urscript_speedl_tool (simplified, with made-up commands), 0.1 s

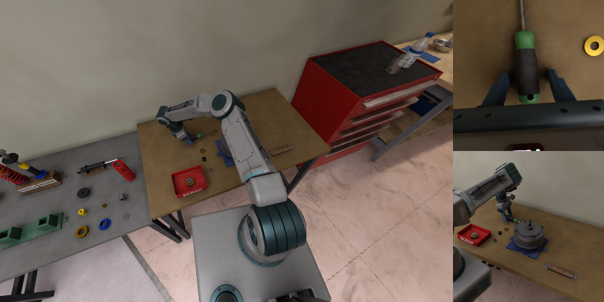R -210 782 622, 31 94 14, 41 0 -91, 59. Base. Head -12 55. Camera 797, 0 82 57, 100 0 0

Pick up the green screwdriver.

speedl(in_tool([0.000, 0.000, 0.000, 0.00, 0.00, 0.00]), a=5)
rq_move(126)
set_base([0.000, 0.000, 0.00])
set_head([0.00, 0.00])
